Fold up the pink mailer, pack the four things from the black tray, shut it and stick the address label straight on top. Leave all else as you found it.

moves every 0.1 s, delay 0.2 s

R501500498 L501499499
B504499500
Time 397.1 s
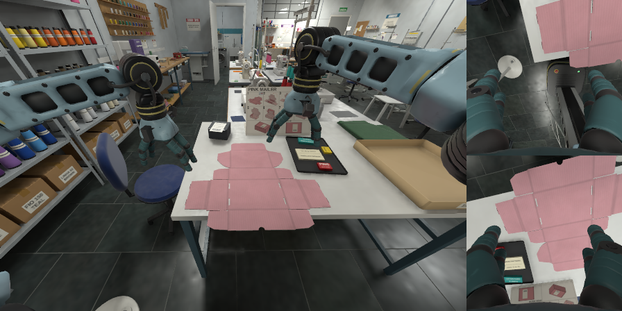C539 R545562349500600500401500517112t519434631i519566631m481566631r481434631e571522278 L455573333500600500599500484112t519566631i519434631m481434631r481566631e399531282 E510537

B514497500
B526494500
B536492499
B542491499
L501500500 B541491499
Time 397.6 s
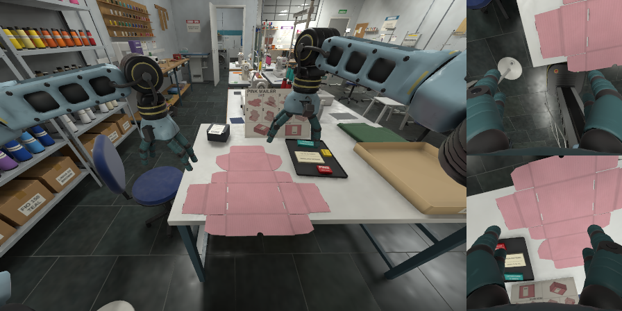C538 R545562349500600500401500517112t519434631i519566631m481566631r481434631e571523278 L456572334500600500599500484112t519566631i519434631m481434631r481566631e399531283 E510537

B535492499
R499496494 B524495500
B511498500
hold
hold
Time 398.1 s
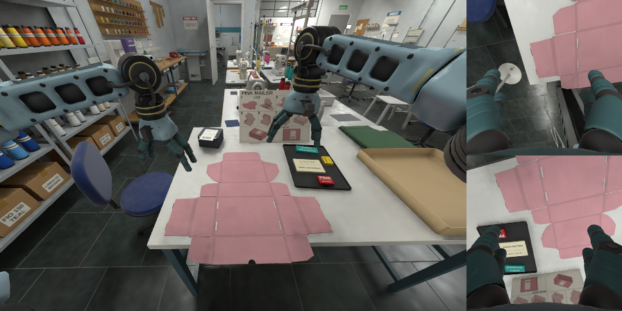C539 R544563348500600499401500517112t519434631i519566631m481566631r481434631e571522276 L455573332500600500599500484112t519566631i519434631m481434631r481566631e398530281 E510537

hold
hold
hold
hold
hold
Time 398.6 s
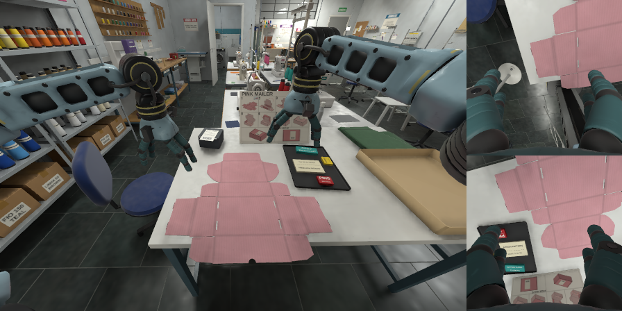C539 R545562349500600500401500517112t519434631i519566631m481566631r481434631e571522278 L455573333500600500599500484112t519566631i519434631m481434631r481566631e399531283 E510537

hold
R501495498e498498502 L501495499e502495502
R501488499e498490502 L501488500e502488502
R501480499e498482502 L501479499e501480501
R501475498e498477502 L501474498e501475501
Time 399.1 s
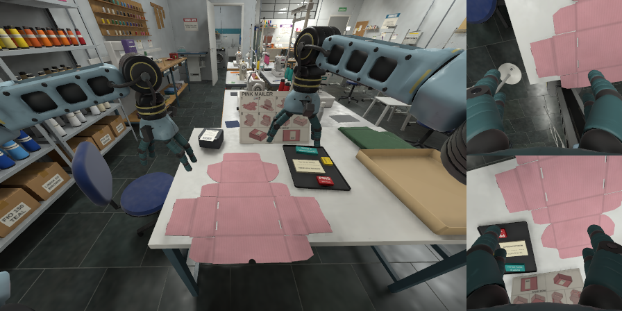C539 R545562349500600500401500517112t519434631i519566631m481566631r481434631e571522278 L455572333500600500599500484112t519566631i519434631m481434631r481566631e399531282 E510537

R501477498e499478502 L501476498e501476501
R501484498e499485502 L501484498e501483501
hold
hold
L500499499
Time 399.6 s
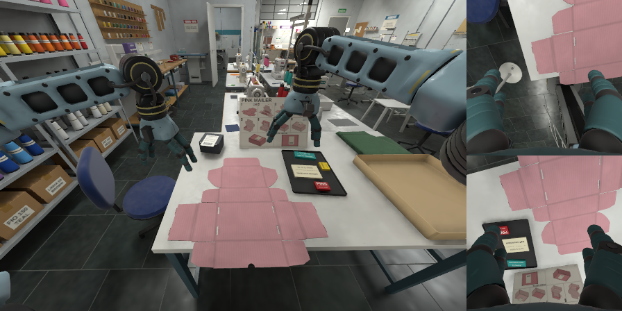C539 R545563349500600500401500517112t519434631i519566631m481566631r481434631e571523278 L455573333500600500599500484112t519566631i519434631m481434631r481566631e399531283 E510537

hold
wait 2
L501499499 E498504
E490522
E479546
E471562
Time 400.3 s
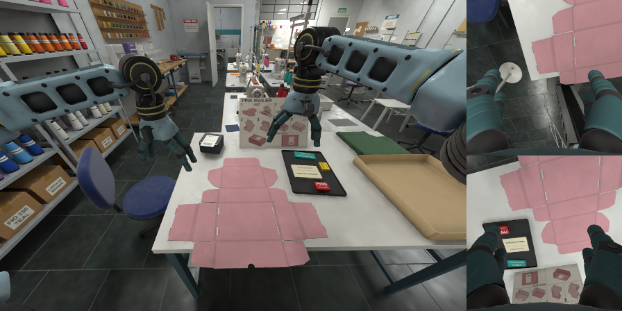C539 R545562349500600500401500517112t519434631i519566631m481566631r481434631e571522278 L455573333500600500599500484112t519566631i519434631m481434631r481566631e399531282 E510537

E474556
hold
R501500498
hold
hold
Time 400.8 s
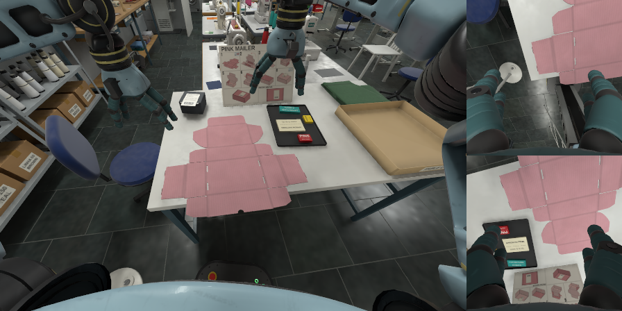C553 R530557355500600500400500505112t519434631i519566631m481566631r481434631e565516288 L443567329500600500600500495112t519566631i519434631m481434631r481566631e393525272 E504552

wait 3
L502499499
L506501499499500497500
L514505500498500492500
L524509501496499484500
L536510503493497476500
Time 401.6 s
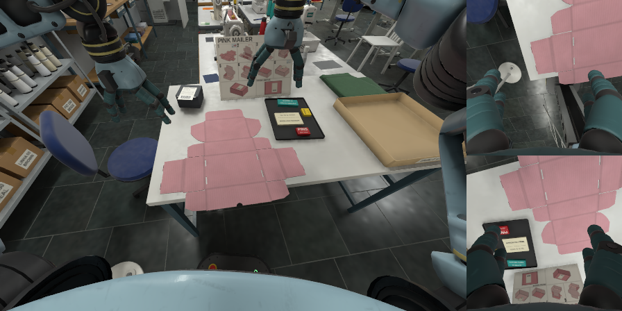C554 R529556355500600500400500504112t519434631i519566631m481566631r481434631e564516288 L443567329501600500600499496112t519566631i519434631m481434631r481566631e393525272 E503553

L547510505491494467500
L556506510489490460500
L561499517487484452500e499524511
L560491529485477447500
L551482546483468442500
